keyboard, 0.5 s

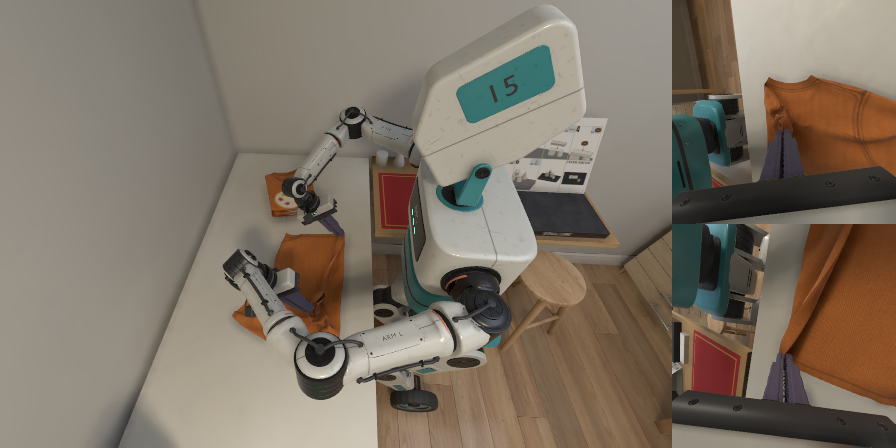R 25 859 681, 55 84 0, -84 55 -1, 3. L -70 818 378, 53 85 0, -84 53 -6, 2. Base. Camera 1675, 1 77 64, 100 -1 0

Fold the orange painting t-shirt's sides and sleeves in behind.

R> d8 r5 j3 x3 L> d46 r38 s5 j3 x2
